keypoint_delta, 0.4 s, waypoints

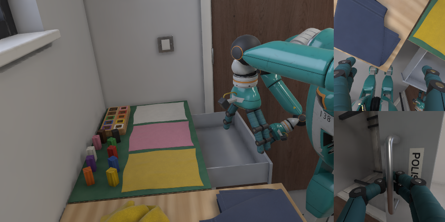R 361 712 1120, -89 45 -4, -45 -89 -3, 0, tips 0 -3 142, 12 0 143, -12 0 143. L 177 384 650, 0 100 0, -46 0 89, 126, tips 0 75 145, 12 -74 147, -12 -74 147. Base. Camera 1415, -4 41 91, 100 10 0

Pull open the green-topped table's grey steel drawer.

R501498500510520501491483499t500481503i500520503m500520503 L500500500 B500500500
